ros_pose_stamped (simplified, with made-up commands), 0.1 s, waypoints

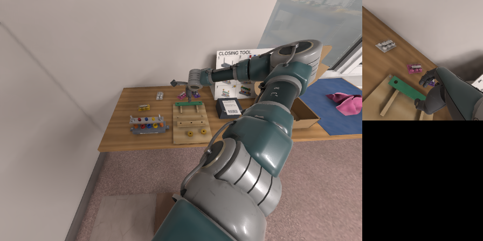R 399 -590 71, 0 0 -100, 63 -77 0, 37, tips 15 21 124, 24 73 126, 7 73 126, -10 40 66, -22 40 59. Base. Head -54 50. Camera 81 -92 570, 39 -50 -77, -80 -59 -2
pose: {position: {x: 0.3994, y: -0.5896, z: 0.0713}, orientation: {x: 0.942, y: 0.337, z: 0.001, w: 0.001}}
gripper: {position: 0.0368}
thumb: {thumb_x: 0.0149, thumb_y: 0.0209, thumb_z: 0.1243}
index: {index_x: 0.0236, index_y: 0.0727, index_z: 0.1257}
middle: {middle_x: 0.0066, middle_y: 0.0728, middle_z: 0.1257}
ring: {ring_x: -0.0102, ring_y: 0.0403, ring_z: 0.0658}
little: {little_x: -0.0217, little_y: 0.0395, little_z: 0.0592}
base: {forward: 0.0000, left: 0.0000, turn_left: 0.000}
head: {pan: -0.936, tilt: 0.873}

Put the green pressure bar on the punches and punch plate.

pose: {position: {x: 0.4005, y: -0.5891, z: 0.0507}, orientation: {x: 0.942, y: 0.337, z: 0.001, w: 0.000}}
thumb: {thumb_x: 0.0150, thumb_y: 0.0207, thumb_z: 0.1242}
index: {index_x: 0.0236, index_y: 0.0728, index_z: 0.1256}
middle: {middle_x: 0.0067, middle_y: 0.0727, middle_z: 0.1257}
ring: {ring_x: -0.0102, ring_y: 0.0404, ring_z: 0.0653}
little: {little_x: -0.0214, little_y: 0.0395, little_z: 0.0589}
base: {forward: 0.0004, left: -0.0004, turn_left: 0.000}
head: {pan: -0.924, tilt: 0.872}
